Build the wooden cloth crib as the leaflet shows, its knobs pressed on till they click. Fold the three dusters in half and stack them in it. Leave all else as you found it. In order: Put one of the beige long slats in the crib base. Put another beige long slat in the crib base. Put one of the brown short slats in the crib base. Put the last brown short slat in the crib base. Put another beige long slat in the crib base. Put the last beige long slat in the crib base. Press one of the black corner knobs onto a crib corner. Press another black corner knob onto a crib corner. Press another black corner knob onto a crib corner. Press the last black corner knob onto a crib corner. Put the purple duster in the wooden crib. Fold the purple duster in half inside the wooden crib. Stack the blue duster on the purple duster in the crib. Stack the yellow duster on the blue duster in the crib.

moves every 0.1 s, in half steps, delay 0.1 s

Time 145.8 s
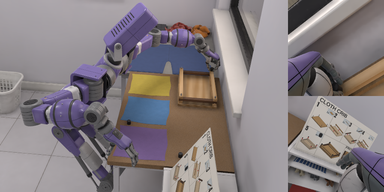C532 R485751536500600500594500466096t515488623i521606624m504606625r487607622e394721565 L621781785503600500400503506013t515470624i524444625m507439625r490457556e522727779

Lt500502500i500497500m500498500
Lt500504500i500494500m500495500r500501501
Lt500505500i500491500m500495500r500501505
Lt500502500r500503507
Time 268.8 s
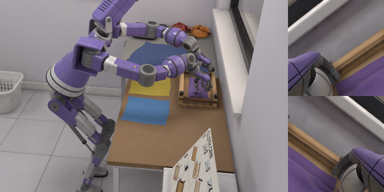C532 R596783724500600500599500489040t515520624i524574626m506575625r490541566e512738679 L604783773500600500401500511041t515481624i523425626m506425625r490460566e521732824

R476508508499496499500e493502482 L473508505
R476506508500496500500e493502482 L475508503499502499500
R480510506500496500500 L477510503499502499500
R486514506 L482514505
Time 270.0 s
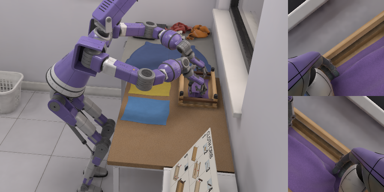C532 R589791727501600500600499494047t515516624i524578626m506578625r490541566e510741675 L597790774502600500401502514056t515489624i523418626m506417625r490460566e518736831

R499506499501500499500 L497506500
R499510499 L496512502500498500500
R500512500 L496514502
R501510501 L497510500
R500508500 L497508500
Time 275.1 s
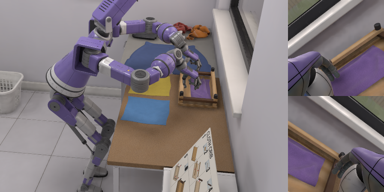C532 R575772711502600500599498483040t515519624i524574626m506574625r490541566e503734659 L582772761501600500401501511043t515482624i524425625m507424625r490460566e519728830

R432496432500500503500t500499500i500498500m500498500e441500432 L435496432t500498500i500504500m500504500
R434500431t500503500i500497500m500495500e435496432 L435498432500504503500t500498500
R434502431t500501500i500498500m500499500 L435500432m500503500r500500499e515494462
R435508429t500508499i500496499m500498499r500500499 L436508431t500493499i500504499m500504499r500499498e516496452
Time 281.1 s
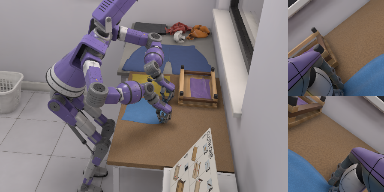C532 R537798664500600500599500484001t515531624i523546624m506547624r490541557e452735625 L545797715501600500401500516000t516466624i523453624m506453625r490459557e525741794

Rr500502499 L493494499t499514501i501477501m500476501r500501506
L490494499i500482500r500500506
L489496500
L489498500500500497500t500502500i499496500
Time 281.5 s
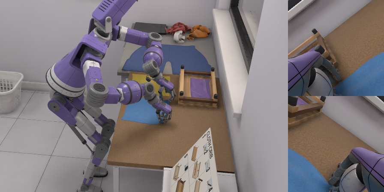C532 R537798664500600500599500484001t515531624i523546624m506547624r490543556e452735625 L543796715501600499401501517034t515478625i524429626m506428626r490460565e525741795

L492500500
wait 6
L501502499
hold
hold
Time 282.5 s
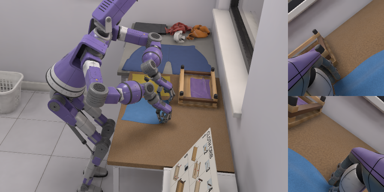C532 R537798664500600500599500484001t515531624i523546624m506547624r490543556e452735625 L541796715503600499401503517037t515479624i524427626m506427626r490460566e525741794

hold
L504502498
L506502497
L508506497
L508508497
L508510497
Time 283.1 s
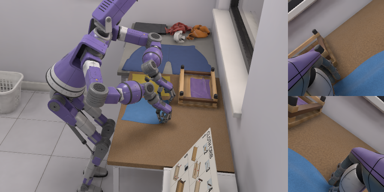C532 R537798664500600500599500484001t515531624i523546624m506547624r490543556e452735625 L542796714503600499401503517037t515479624i524427626m506427626r490460566e525741794

L506510497
L501510499
L500508500
hold
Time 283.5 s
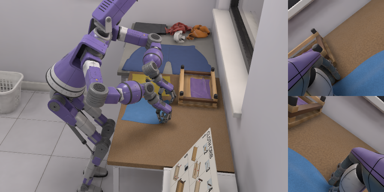C532 R537798664500600500599500484001t515531624i523546624m506547624r490543556e452735625 L543798714503600499401503517037t515479624i524427626m506427626r490460566e524742794

hold
Lt500495500i500506500m500506500
hold
Lt500494500i500506500
L503506500i500506500m500506500
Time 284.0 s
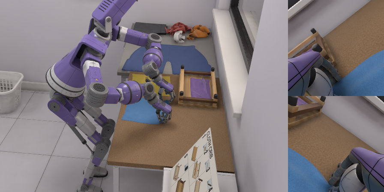C532 R537798664500600500599500484000t515531624i523546624m506547624r490543556e452735625 L543798714502600499401502517031t514478625i524432626m506432626r490460566e524742794

Lt501499500i500506500m500506500
Li500506500m500506500
Li500506500m500506500
Li500506500m500506500
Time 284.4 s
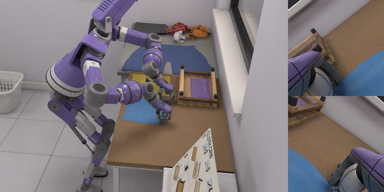C532 R537798664500600500599500484000t515531624i523546624m506547624r490543556e452735625 L543798714502600499401502517025t514478625i524439626m506439626r490460566e524742794

Li500506500m500506500
Li500507499m500506499
Li500507499m500506499
Li500507499m500506499
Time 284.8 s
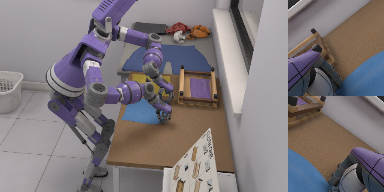C532 R537798664500600500599500484000t515531624i523546624m506547624r490543556e452735625 L543798714502600499401502517018t514479625i524446626m506446625r490460566e524742794

Li500505499m500505500
Li500505499m500504500
Lt501492499i499501500m500500499
Lt501487498i499502499m500502498r500500498
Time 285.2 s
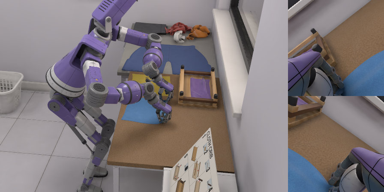C532 R537798664500600500599500484000t515531624i523546624m506547624r490543556e452735625 L543798714502600499401502517011t514478625i524452625m506452625r490460566e524742794

Lt501485497i498503498m499503498r500500497
Lt501486497
Lt501491498i499502500r500500497
Lr500500497
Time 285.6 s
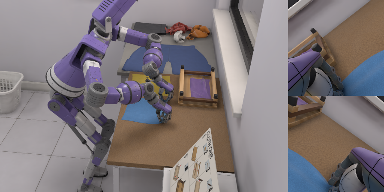C532 R537798664500600500599500484000t515531624i523546624m506547624r490543556e452735625 L543798714502600499401502517001t515470623i523454623m506453624r490460563e524742794

hold
Lt501493499r500500497
Lm500503500
Lt501492498i500502499r500499497
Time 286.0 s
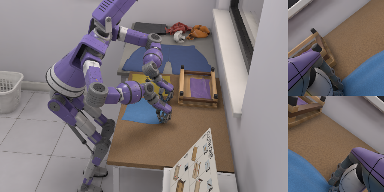C532 R537798664500600500599500484000t515531624i523546624m506547624r490543556e452735625 L543798714502600499401502517001t515469624i522455624m505453624r490460560e524742794

Lt501492498
Lm500503498r500499498
R501502499t502513497i499496499m500496499 L503502500500498500500t501487497i499504499m500505498r500499499
R501496499499498499500t502514496m500496498 L501496501t501486496i498505498m500506497r500499499
R501486499500498497500t502514496i499495498m500495498 L500488500500498497500t501486496r500499499
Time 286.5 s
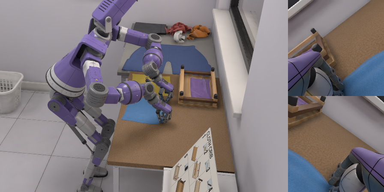C532 R537798664500600500599500484000t515532624i523546624m506547624r490543556e452735625 L543798714502600499401502517000t515469624i523455624m506454625r490459557e524742794

R499476499500498494500t501514496i498494498m500494498 L500478500500496497500t501485496r500499499e503484494
R499466499498496493500t501514496 L497466500500494497500e504478493
R499460499498494493500m499494497 L497458500500494494500e504476496
R499454499498494493500t501516496 L499452501500496494500t501485496e504476496
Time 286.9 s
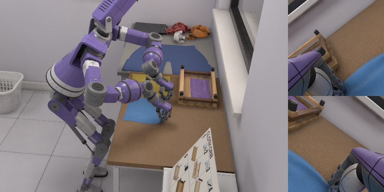C532 R537794664503600500599497486000t516533624i523545624m507546625r490543556e450733624 L543794714504600499401504514000t515468624i522456624m507454625r490457556e525740793

R497446500498496490500 L500444500500496492500e504472496
R499438499498498487500t501516495 L500438500500496489500e504468496
R500430500500498486500 L500432500500498486500e504464496
R503426500498500484500 L501426501498500484500m498507496e504460501
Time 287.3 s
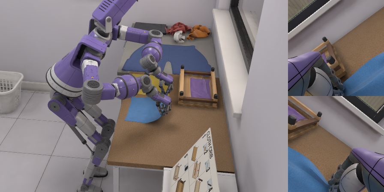C532 R537783664510600499599490489000t516534625i523546624m507546625r490543556e446730624 L543783714510600499401510511000t515468624i522455624m507454625r490457556e526734792

R503424500498500484500 L503424500498500484500e503458497
R503424500498500484500 L503424500498500484500e501458499
R503426500498500484500 L501426499498500484500e500460494
R506426500497500483500 L501426501500500483500e500460500
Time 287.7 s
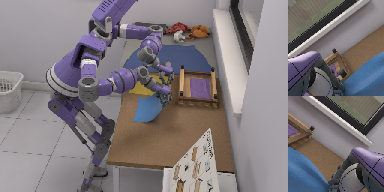C532 R538768664521598498597479489000t516533624i523545624m507546625r490543556e442727623 L544768714521598498403521511000t515468624i522455624m507454625r490457556e526726792

R506424500498500482500 L504424501500500483500e499458499
R506426503500500483500 L506424503498500484500e496444502
R509428503498500484500e496496502 L509428503498500484500e493432504
R510428504498500484500e506494500 L509428503498500484500e489438506
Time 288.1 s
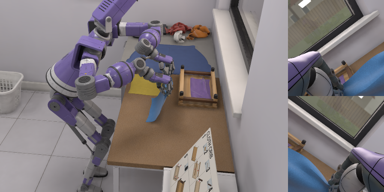C532 R539753664532595496594468489000t516533624i523545624m507546625r490543556e440724623 L545752714532595497406532510000t515468624i522455624m507454625r490457556e526717792

R510436504498500487500 L510436504498500484500e492454506
R510442504498500487500 L509442505498500487500
R510450504498500487500 L509452505498500487500
R509458503498500490500 L507460504498500490500
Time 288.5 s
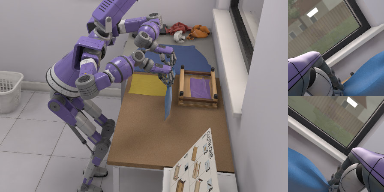C532 R541739665541591495590458490000t516533624i523545624m507546625r490543556e442723623 L547739715542591496410542510000t515468624i522455624m507454625r490457556e524706793

R507466501500500492500 L506466503500500492500e493474504
R506472503498500493500 L506472503500500494500e490466504
R504480501500500494500 L504478501500500494500e490468504
R503488503 L503488500e492476500
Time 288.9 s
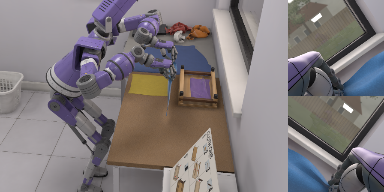C532 R543731665547588495588453490000t516533624i523545624m507546625r490543556e444723623 L549731716547588495412547510000t515468624i522455624m507454625r490457556e523701794

R501494501 L500494500e496488502
R500498500 L500498500
hold
hold
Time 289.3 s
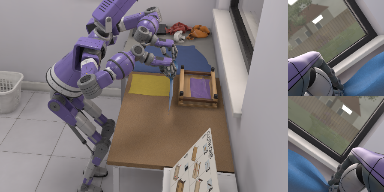C532 R544729665548588495587452490000t516533624i523545624m507546625r490543556e444723623 L549729716548587495413548510000t515468624i522455624m507454625r490457556e522698794

hold
hold
hold
hold
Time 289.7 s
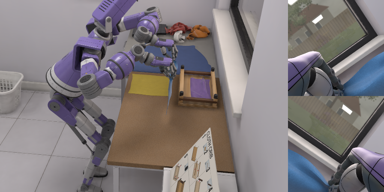C532 R544730665548588495587452490000t516533624i523545624m507546625r490543556e444723623 L549729716548588495413548510000t515468624i522455624m507454625r490457556e522698794

hold
hold
hold
hold
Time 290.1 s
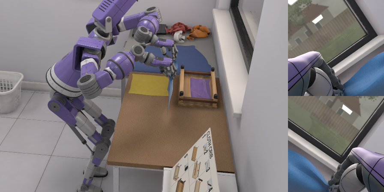C532 R544730665548588495587452490000t516533624i523545624m507546625r490543556e444723623 L549730716548588495413548510000t515468624i522455624m507454625r490457556e522698794

hold
hold
hold
hold
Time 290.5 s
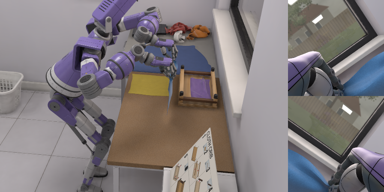C532 R544730665548588495587452490000t516533624i523545624m507546625r490543556e444723623 L549730716548588495413548510000t515468624i522455624m507454625r490457556e522698794

hold
hold
hold
hold
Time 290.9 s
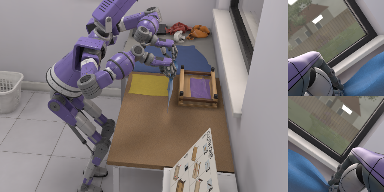C532 R544730665548588495587452490000t516533624i523545624m507546625r490543556e444723623 L549730716548588495413548510000t515468624i522455624m507454625r490457556e522698794

hold
hold
hold
hold
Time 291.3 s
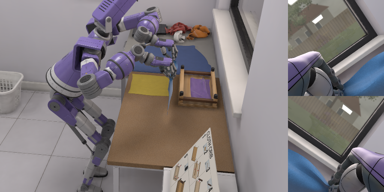C532 R544730665548588495587452490000t516533624i523545624m507546625r490543556e444723623 L549730716548588495413548510000t515468624i522455624m507454625r490457556e522698794

hold
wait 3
R502496504 L502496504
R504492510499500499500 L504492510499500499500
R506486517 L506486517
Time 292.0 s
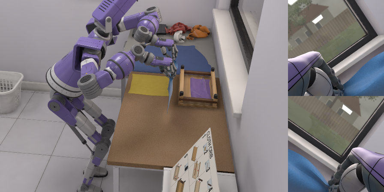C532 R544729666548588495587452490000t516533624i523545624m507546625r490543556e445723623 L549729716548587495413548510000t515468624i522455624m507454625r490457556e522698795

R508482521500500497500 L508484521500500497500
R510478527500500497500 L510478527500500497500
R513474532498500496500e541492506 L513474532498500496500
R515470539500500494500 L515468539498500496500
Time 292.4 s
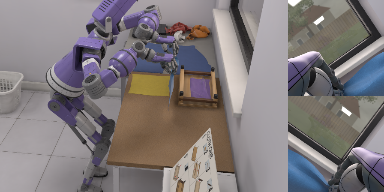C532 R546725670550587494586450490000t516533624i523545624m507546625r490543556e450723624 L551725721550587495414550509000t515468624i522455624m507454625r490457556e521697799

R518466545500500494500 L518466545500500494500
R525470549500500494500 L525468549500500494500
R532470553498500493500 L531470552500500494500
R538476553e574488530 L539476554
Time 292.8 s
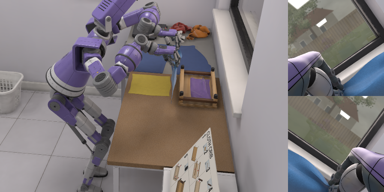C532 R550719680553584494584446491000t516533624i523545624m507546625r490543556e462721627 L556719730553585494416553509000t515468624i522455624m507454625r490457556e520695809

R545480554e576484537 L545480554e486506558
R552488553e574486541 L551488554e486508555
R555492553 L555492553499500499500e487512551
R556498551 L556500551e488518547
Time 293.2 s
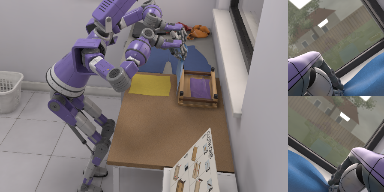C532 R560715691554584494583445491000t516533624i523545624m507546625r490543556e477719634 L565715741554584494416554509000t515468624i522455624m507454625r490457556e517697821

R556498551 L559500551
R558500553 L558498553
R558498550 L556498551
R559500551 L559498551
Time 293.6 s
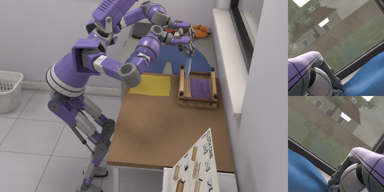C532 R571715701554584494583445491000t516533624i523545624m507546625r490543556e490718643 L577715752554584494417554509000t515468624i522455624m507454625r490457556e515701829

R559500548 L560502550
R559504545e541492550 L560504547e493510519
R562506540500500500500 L560506541e495508514
R564508537 L563510535500500500500
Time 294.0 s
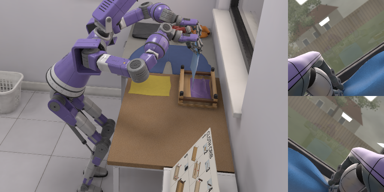C532 R583715711554584493583446491000t516533624i523545624m507546625r490543556e500717654 L589715761554584494416554509000t515468624i522455624m507454625r490457556e513704835

R566514533501500501500 L567514531500500503500
R568518527500500503500 L571516527
R570520523 L570518523500500503500
R565518518500500500500 L564520520
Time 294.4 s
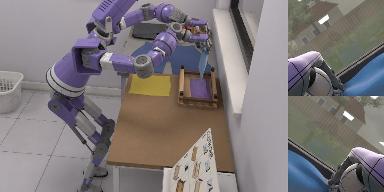C532 R597718717552585493585447491000t516533624i523545624m507546625r490543556e507717665 L603718768552585494415553509000t515468624i522455624m507454625r490457556e514706834

R558520517501500501500 L558518517e512504479
R547520512e515500536 L546520513500500500500
R534522508e510502527 L533520509501500501500e508510486
R523522505500500500500e506502514 L520522505500500503500e510516493
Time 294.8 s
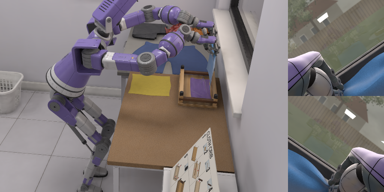C532 R608722721551586494585448490000t516533624i523545624m507546625r490543556e511718674 L614722771551586494415552509000t515468624i522455624m507454625r490457556e517708831

R511534503500500503500 L513534501e506516494
R506520500 L507520498e500504500
R501516499501500501500 L503518500e503510500
R501504499 L500506500500500500500e501502499
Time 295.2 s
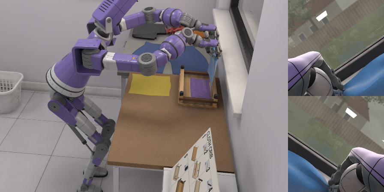C532 R611727721550586494586449490000t516533624i523545624m507546625r490543556e512720676 L616727771550586494414550509000t515468624i522455624m507454625r490457556e518710829

Le501500499
hold
hold
hold
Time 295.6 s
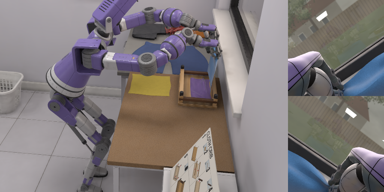C532 R611727721550586494586450490000t516533624i523545624m507546625r490543556e512720676 L616727771550586494414550509000t515468624i522455624m507454625r490457556e518710829

hold
hold
hold
hold
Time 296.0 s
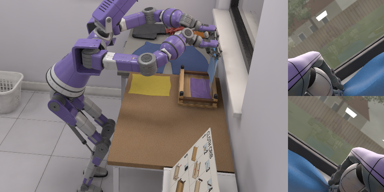C532 R611728721550586494586450490000t516533624i523545624m507546625r490543556e512720676 L616728771550587494414550509000t515468624i522455624m507454625r490457556e518711829

hold
hold
hold
hold
R501504499 L501504499
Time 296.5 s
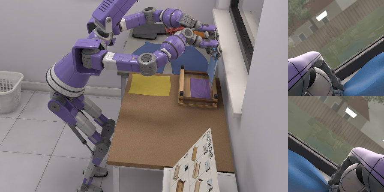C532 R611728721550586494586450490000t516533624i523545624m507546625r490543556e512720676 L616728771550587494414550509000t515468624i522455624m507454625r490457556e518711829

R503510500499500501500 L504510498
R504518498 L506518500500500503500
R506522500500498503500 L507522498
R507528498 L510528498
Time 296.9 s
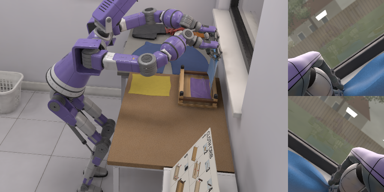C532 R611730721549587494586450490000t516533624i523545624m507546625r490543556e512721677 L617730771549587494413549509000t515468624i522455624m507454625r490457556e518711829

R510530498501500501500 L510534498501500501500
R508534500500500503500 L511538500
R506534500502500504500 L510536498500500503500
R500532500502500504500 L504536498500500506500
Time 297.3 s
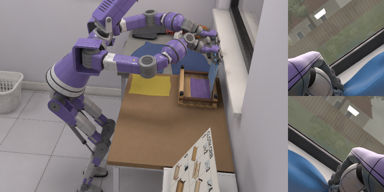C532 R613737721547588494587452491000t516533624i523545624m507546625r490543556e512724677 L619737771548588495413548510000t515468624i522455624m507454625r490457556e519715828

R492530500500500506500 L499532499
R482528502500500506500 L489530500502500504500
R479524502500500506500e495504487 L480528503502500507500
R476522502502500507500 L475526503500500508500
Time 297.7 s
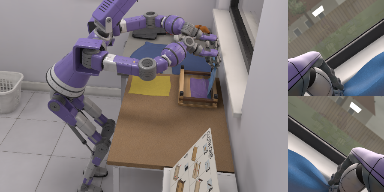C532 R610743721544590495589455490000t516533624i523545624m507546625r490543556e512727676 L618744771545589495411545510000t515468624i522455624m507454625r490457556e520718827

R475524503500500508500 L475524503500500508500
R475528503500500508500 L475528503502500507500
R477524503502500507500 L475526503502500507500
R476524502502500507500 L475526503500500508500
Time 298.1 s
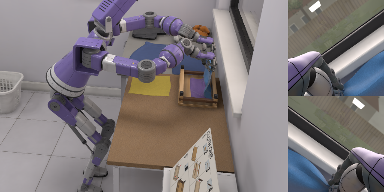C532 R605748721540592495591460490000t516533624i523545624m507546625r490543556e511728674 L612749771540592496409540510000t515468624i522455624m507454625r490457556e519719830

R476522502502500507500 L475522503500500508500
R479522502499500507500 L476522502502500507500
R483518503500500506500 L480518503500500506500
R487514502 L487516502500500506500e495498509
